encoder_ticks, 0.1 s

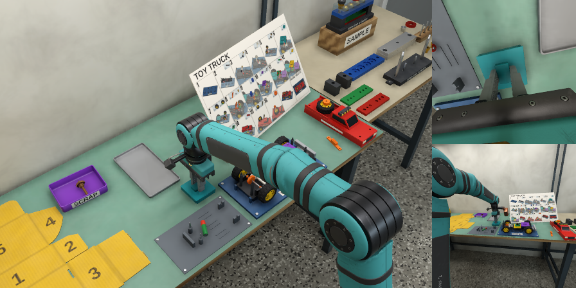R joints -10 13 98 0 69 88, 758 124 30, 0 0 -100, 98 21 0, 23. Camera -89 504 1098, 64 -33 -70, -47 -88 -1
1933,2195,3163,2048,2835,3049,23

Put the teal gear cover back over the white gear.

1934,2187,3148,2048,2857,3048,12
